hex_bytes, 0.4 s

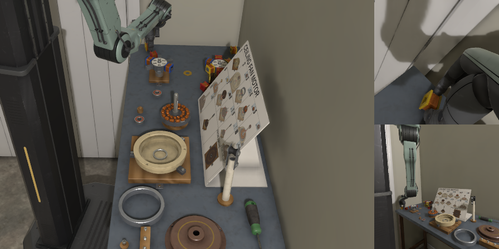R -111 994 1627, 0 100 0, -25 0 97, 10, tips 19 35 148, 21 76 150, 8 52 84, -13 49 74. Base. Camera 1019, 3 66 75, 100 -5 0

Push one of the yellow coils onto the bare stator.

6C25DD5A97E980070BFFF8008008008008008008018037D180080D7DD800800800
